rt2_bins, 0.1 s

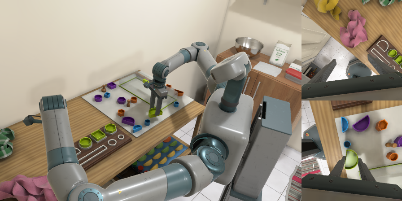R 417 -299 71, 0 0 -100, 77 -64 0, 51. L 553 368 227, -1 0 -100, 48 -88 0, 128. Base. Camera 86 917 1023, 23 -78 -58, -93 -36 11

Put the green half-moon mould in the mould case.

0 136 142 135 128 128 130 174 128 128 128 128 128 128 0 128 128 128
